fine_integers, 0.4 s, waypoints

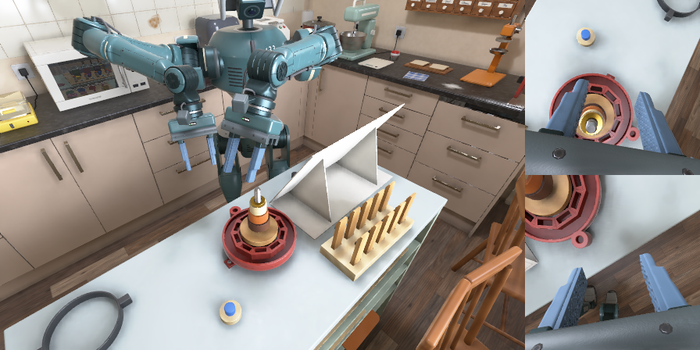R 484 -197 204, 30 6 -95, 18 -98 0, 55. L 636 -106 277, 35 -36 -86, -70 -71 1, 49. Base. Camera 1076 -127 617, -77 12 -63, 17 98 -2
48365,-19726,20356,-30624,-2806,-4812,5541,63613,-10609,27682,26360,-10840,7105,4887,0,0,0

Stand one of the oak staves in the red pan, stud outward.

48425,-19836,20293,-30608,-2800,-4798,5541,63694,-10734,27630,26381,-10851,7073,4887,3617,-6095,22
